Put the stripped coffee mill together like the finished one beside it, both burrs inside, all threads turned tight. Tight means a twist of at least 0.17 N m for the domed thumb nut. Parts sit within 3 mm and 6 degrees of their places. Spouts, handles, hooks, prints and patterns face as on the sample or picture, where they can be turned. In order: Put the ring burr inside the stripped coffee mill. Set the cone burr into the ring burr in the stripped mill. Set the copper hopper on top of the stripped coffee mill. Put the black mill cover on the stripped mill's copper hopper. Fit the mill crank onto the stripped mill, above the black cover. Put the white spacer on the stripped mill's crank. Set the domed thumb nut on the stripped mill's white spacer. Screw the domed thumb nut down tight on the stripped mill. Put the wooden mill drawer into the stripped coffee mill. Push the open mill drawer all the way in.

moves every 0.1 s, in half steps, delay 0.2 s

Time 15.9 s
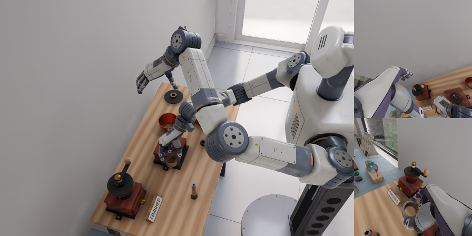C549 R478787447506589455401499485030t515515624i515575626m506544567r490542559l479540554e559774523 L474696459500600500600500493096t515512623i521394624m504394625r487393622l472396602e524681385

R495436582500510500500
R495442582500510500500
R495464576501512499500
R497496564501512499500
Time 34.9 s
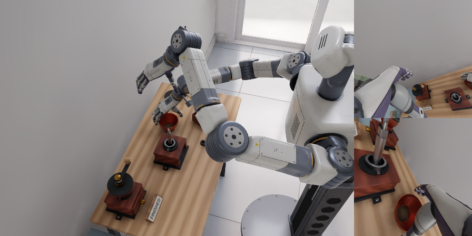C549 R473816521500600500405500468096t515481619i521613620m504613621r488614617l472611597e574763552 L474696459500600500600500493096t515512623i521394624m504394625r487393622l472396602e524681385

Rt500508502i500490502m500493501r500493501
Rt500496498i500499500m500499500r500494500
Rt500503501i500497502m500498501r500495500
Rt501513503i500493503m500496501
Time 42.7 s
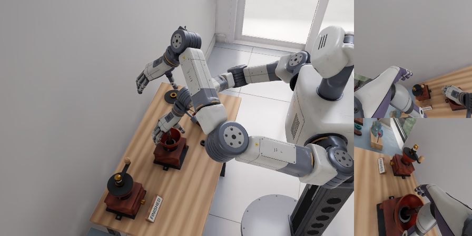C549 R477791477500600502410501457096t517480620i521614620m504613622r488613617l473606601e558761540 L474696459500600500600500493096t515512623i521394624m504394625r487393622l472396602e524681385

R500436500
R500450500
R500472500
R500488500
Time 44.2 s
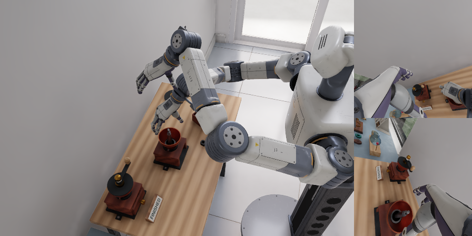C549 R477774477500600502410501457096t515486622i523607624m506608624r489548596l477552598e554755540 L474696459500600500600500493096t515512623i521394624m504394625r487393622l472396602e524681385

Rr500500495l501500494
R500490500t500512502i500491500m500488500r500500495
R500474503
R499460513500502500500t500512501i500491499m500488500
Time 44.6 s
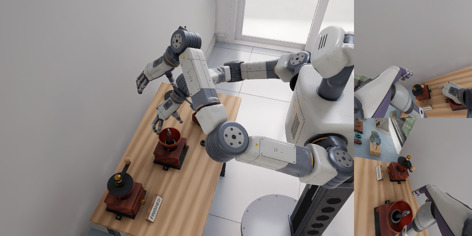C549 R477774477500600502410501457096t515487623i523602626m507606625r490540570l478539561e554755540 L474696459500600500600500493096t515512623i521394624m504394625r487393622l472396602e524681385

R500456531500504500500t500510499i501492499m500488500
R501468554499506501500t500509500i501489500m500488500
R502496581500510500500t500511500i500488500m500488500
R503518598500512500500t500502500i500499500m500499500
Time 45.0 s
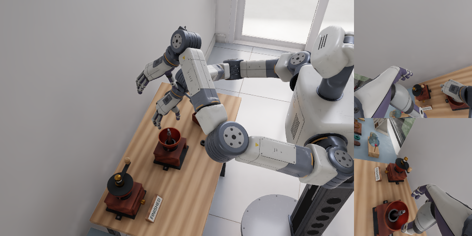C549 R476766482500600501409501459068t515505625i524588625m507588625r490540567l479539560e554752544 L474696459500600500600500493096t515512623i521394624m504394625r487393622l472396602e524681385

R503530606500514500500t500508500i499498500m500498500r500501498l500500499
R503534609500514500500t500503500i500497500m500496500r500501500l500500499
R501534610500514500500t500503500i500495500l500501500
R500534609500514500500t500501500i500499500m500499500l500500501e553488543
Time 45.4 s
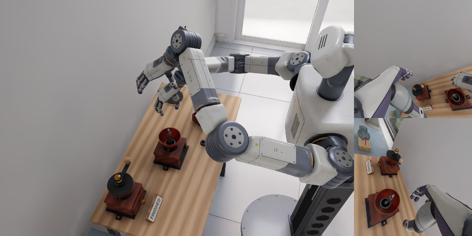C549 R477769499500600501406500466056t515511625i524582625m507583625r490540566l479539560e562752551 L474696459500600500600500493096t515512623i521394624m504394625r487393622l472396602e524681385

R501534607500514500500t500510499i500496500m500496499r500500498l500500499
R501536610500514500500t500502500i500499500m500499500r500499500l500499500
R501534610500514500500t500506499i500496499m500496499r500500499l501500499
R501534610500516500500t500497500i500501500m500501500r500500501l501500501
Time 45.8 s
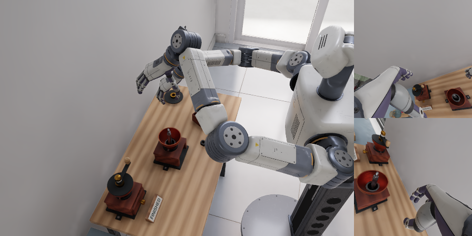C549 R477776522500600501403500475046t515516625i524578625m506578625r490541566l478539560e573750560 L474696459500600500600500493096t515512623i521394624m504394625r487393622l472396602e524681385

R503534609500514500500
R503534606500514500500
R503534609500514500500
R503538609500514500500
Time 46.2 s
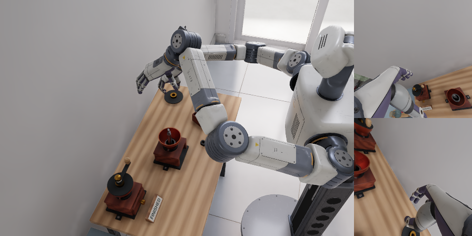C549 R478783545501600500401501485043t515518624i524577625m506577625r490540566l479539560e581748565 L474696459500600500600500493096t515512623i521394624m504394625r487393622l472396602e524681385

R501542605501516501500
R500558589501516501500
R501580565500516500500
R500596540500514500500
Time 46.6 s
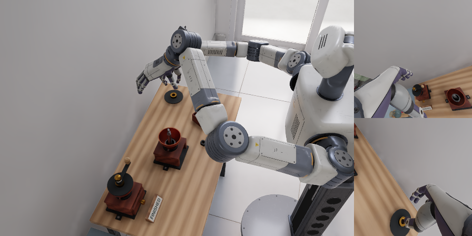C549 R478791568500600500400500496045t515517624i524577625m506577625r490540566l479539560e584748566 L474696459500600500600500493096t515512623i521394624m504394625r487393622l472396602e524681385

R502604518501510501500
R500590503501506501500
R500568497
R499538499
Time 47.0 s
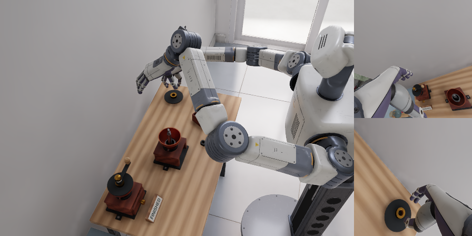C549 R479812578500600500400500506045t515517624i524577625m506577625r490540566l479539560e582755561 L474696459500600500600500493096t515512623i521394624m504394625r487393622l472396602e524681385

R500516500
hold
hold
hold
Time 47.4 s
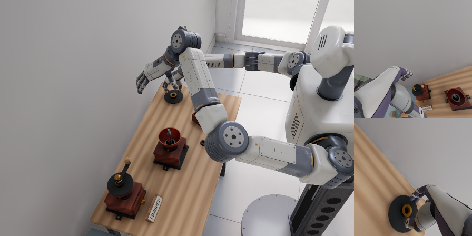C549 R478820577500600500400500507045t515517624i524577625m506577625r490540566l479539560e581757560 L474696459500600500600500493096t515512623i521394624m504394625r487393622l472396602e524681385

R500506500
R500514500
R499524499
R500528500t500505500i500495500m500496500
R500524500
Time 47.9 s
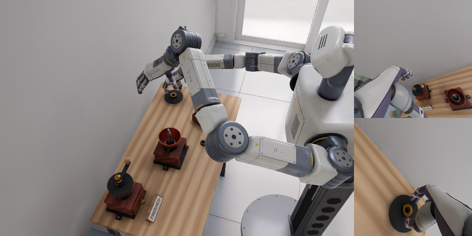C549 R478821577500600500400500507045t515517624i524577625m506577625r490540566l479539560e581758559 L474696459500600500600500493096t515512623i521394624m504394625r487393622l472396602e524681385

R500520500t500505500i500495500m500496500
Rt500504500i500495500m500496500
Rt500504500i500495500m500496500
Rt500504500i500495500m500496500
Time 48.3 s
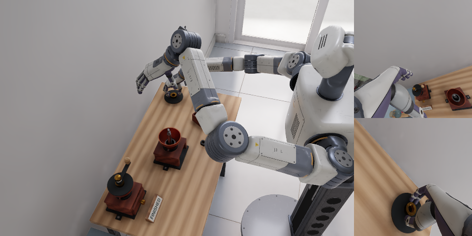C549 R478826577500600500400500507036t515521624i524572625m506573625r490540566l479539560e580760557 L474696459500600500600500493096t515512623i521394624m504394625r487393622l472396602e524681385

Rt499500500i500499500m500501500
Rt500506498i500497499m500498499r500500499l500500499
Rt501513497i499494498m500495498r500500497l500500497
Rt502518496i499492498m500492498
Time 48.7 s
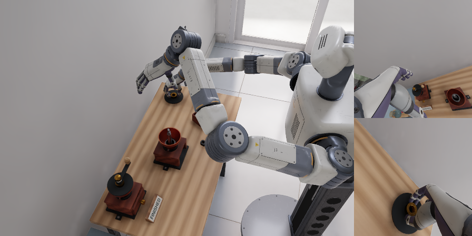C549 R478826577500600500400500507032t515523625i524569626m506571625r490540566l479539560e580760557 L474696459500600500600500493096t515512623i521394624m504394625r487393622l472396602e524681385

Ri499492498r500500497l501500497
Ri499491498m499492498r500500497l501501497
R500500500t501516496r500500497
R500498500r500500497l500500498
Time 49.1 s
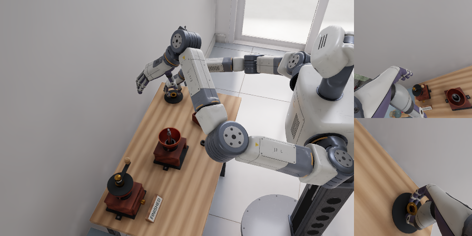C549 R478826577500600500400500507029t515525624i524568625m507570625r490540563l479539556e580760557 L474696459500600500600500493096t515512623i521394624m504394625r487393622l472396602e524681385

R500482500r500500497l500500498
R500462500
R500430497e513470527
R500408489r500501498l500501498
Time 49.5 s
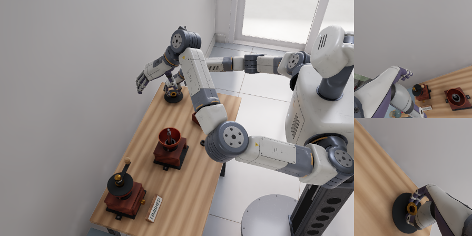C549 R478823577500600500400500507028t515525624i524568625m506570625r490540559l479540553e581759559 L474696459500600500600500493096t515512623i521394624m504394625r487393622l472396602e524681385

R500392477500498500500
R500396460500496500500
R498402442500494500500r500501499l500501499
R498416425499494499500
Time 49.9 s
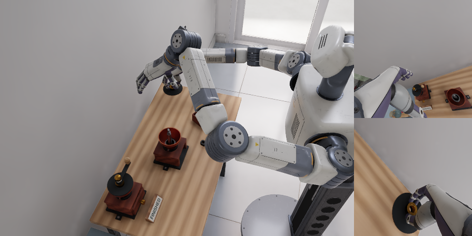C549 R478805574500600501400500506028t515525624i524568625m506570625r490541557l478541551e583753563 L474696459500600500600500493096t515512623i521394624m504394625r487393622l472396602e524681385

R496430412499494499500
R497440402500492500500r499502499
R497448397500492500500
R497448397500492500500
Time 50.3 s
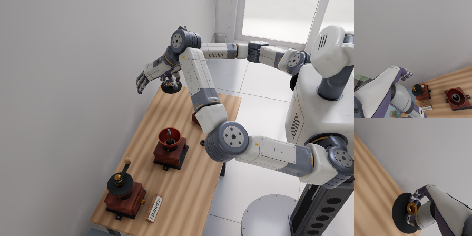C549 R478787555500600501400500501028t515525624i524567625m506570625r490542556l478542551e583749565 L474696459500600500600500493096t515512623i521394624m504394625r487393622l472396602e524681385

R499450395499492499500
R497452397499492499500
R497450397500492500500
R497450397500492500500
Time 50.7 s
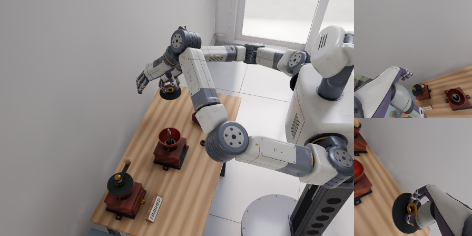C549 R477778536500600501400500496028t515525624i524567625m506570625r490543556l478542551e579749563 L474696459500600500600500493096t515512623i521394624m504394625r487393622l472396602e524681385

R497450397499492501500e447496471
R497450394499490499500
R499450395500490500500
R497452397500492500500
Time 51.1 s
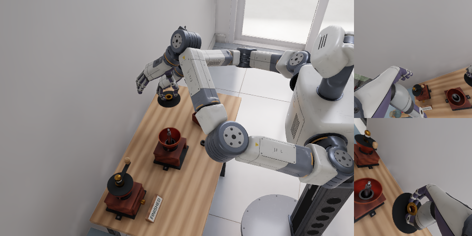C549 R477768515500600500400500491028t515525624i524567625m506570625r490543556l478542551e569750558 L474696459500600500600500493096t515512623i521394624m504394625r487393622l472396602e524681385

R497462397500492500500
R497474397499492499500
R497506411499492499500
R498538431
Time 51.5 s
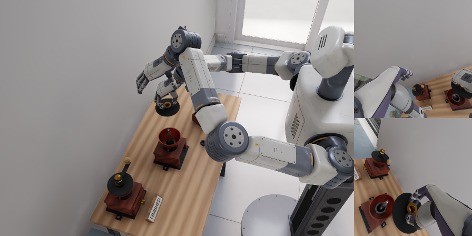C549 R476759493500600501401500484028t515525624i524567625m506570625r490543556l478542551e556749548 L474696459500600500600500493096t515512623i521394624m504394625r487393622l472396602e524681385

R499570458500498500500
R501586479
R501578493499498501500
R501552499
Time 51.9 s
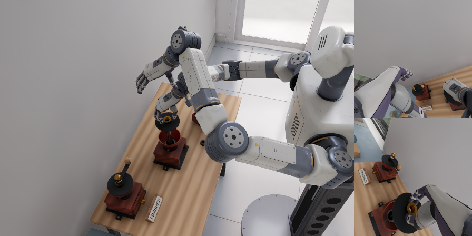C549 R476771480500600500402501481028t515525624i524567625m506570625r490543556l478542551e553755539 L474696459500600500600500493096t515512623i521394624m504394625r487393622l472396602e524681385

R500524500
R500508500
hold
hold
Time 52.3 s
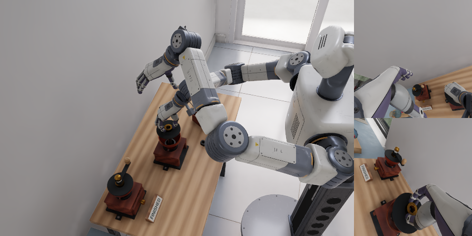C549 R476778479500600500402500481028t515525624i524567625m506570625r490543556l478542551e555758539 L474696459500600500600500493096t515512623i521394624m504394625r487393622l472396602e524681385

hold
R501502499503500500500
R500506497
R501510496501500501500
R501512499
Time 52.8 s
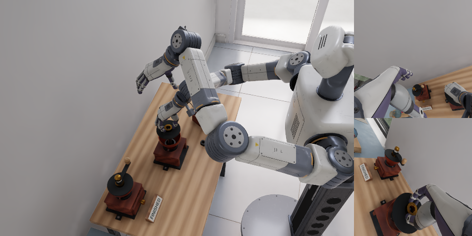C549 R476779479500600501402500481028t515525624i524567625m506570625r490543556l478542551e555758539 L474696459500600500600500493096t515512623i521394624m504394625r487393622l472396602e524681385

R501512501
R500510503
R500512500
R500512500
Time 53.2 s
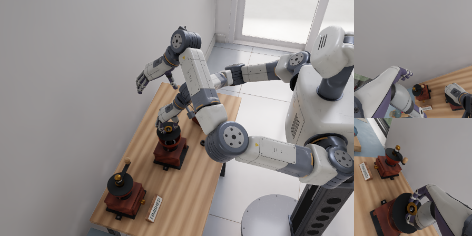C549 R476781479499600501402499481028t515525624i524567625m506570625r490543556l478542551e556760539 L474696459500600500600500493096t515512623i521394624m504394625r487393622l472396602e524681385

R501510499
R500510500
R500510500
R500510500
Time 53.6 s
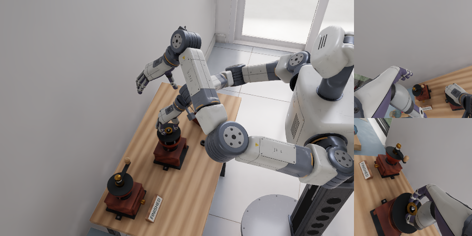C549 R476784479499600501402499481028t515525624i524567625m506570625r490543556l478542551e557761539 L474696459500600500600500493096t515512623i521394624m504394625r487393622l472396602e524681385

R500510500
R500512500
R501512499
R501510499
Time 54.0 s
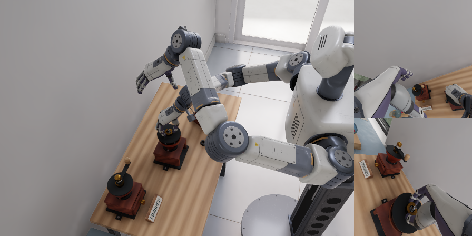C549 R476786479499600501402499481028t515525624i524567625m506570625r490543556l478542551e558761539 L474696459500600500600500493096t515512623i521394624m504394625r487393622l472396602e524681385

R500510500
R500510500
R500510500
R500508500
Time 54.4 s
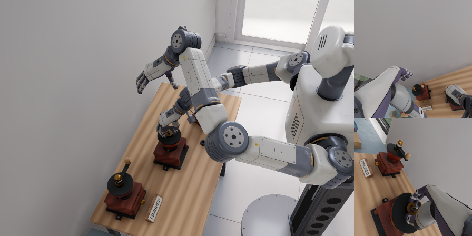C549 R476789479499600501402499481028t515525624i524567625m506570625r490543556l478542551e558762539 L474696459500600500600500493096t515512623i521394624m504394625r487393622l472396602e524681385

R500506500
hold
hold
Rt501508498i499495499m501496499
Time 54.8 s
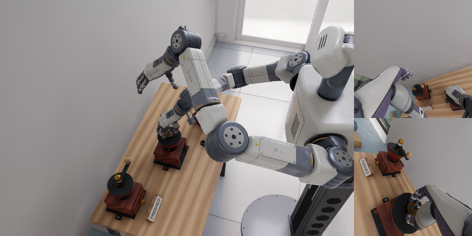C549 R476790479499600501402499481028t515525624i524567625m506570625r490543556l478542551e559763539 L474696459500600500600500493096t515512623i521394624m504394625r487393622l472396602e524681385

Rt500499500i500499500m500499500
Rt500498500i500502500m500502500
Rt500497500i500504500m499504500
Rt500496500i500505500m500505500
Rt500497500m500503500
Ri500503500m500501500r500499502l500499501
Rt500499500r500498506l501498505
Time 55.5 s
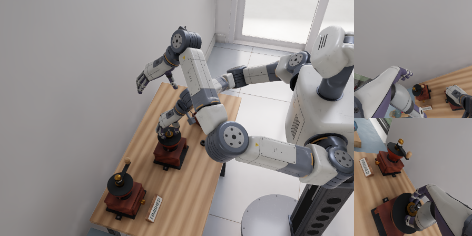C549 R476790479499600501402499481039t515520624i524573626m506575625r490543556l478542551e559763539 L474696459500600500600500493096t515512623i521394624m504394625r487393622l472396602e524681385

R500492500t500497500i500504500m501502500r500499504l500499504e496490504
R500476500i500503500r500497504l501499506
R500450500500498500500t500504500i500497500m500498500r500499506l501499505
R500426500500492500500t501511499i499493499m500495499r500500503l501499503
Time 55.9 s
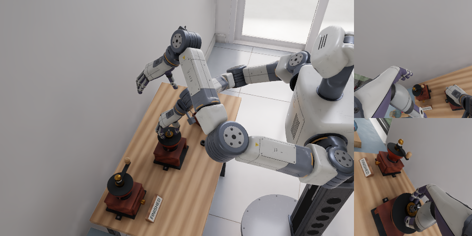C549 R476789479499600501402499481043t515518624i524576626m506576625r490541560l478540555e559762539 L474696459500600500600500493096t515512623i521394624m504394625r487393622l472396602e524681385

R504418501500484500500t500504500i499498500m500498500r500501503l500500502
R514430505500478500500t500498500i500501500l500500501
R530460512500474500500
R545492519500472500500
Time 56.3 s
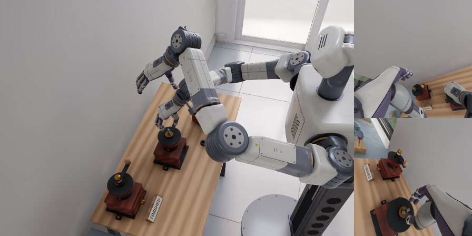C549 R477773479499600501404499471035t515523624i523573625m506573625r490540565l478539559e555755541 L474696459500600500600500493096t515512623i521394624m504394625r487393622l472396602e524681385

R561526523500470497500
R575548529500468497500
R582558533499468499500
R584562534499468499500
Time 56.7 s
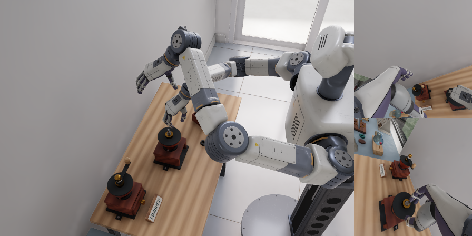C549 R489776484499600501413500451038t515520624i524573625m506574625r490540566l479539560e565756551 L474696459500600500600500493096t515512623i521394624m504394625r487393622l472396602e524681385

R584562534499468499500
R584564534499468499500
R575572529499468499500
R557582522499468499500
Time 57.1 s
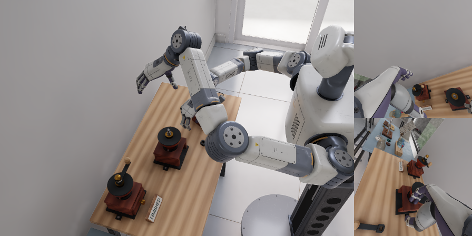C549 R505788490499600501425500434038t515520624i524573625m506574625r490540566l479539560e579755560 L474696459500600500600500493096t515512623i521394624m504394625r487393622l472396602e524681385

R537592514499470499500
R516596507500478500500m500499500
R504586501500488500500
R500566500
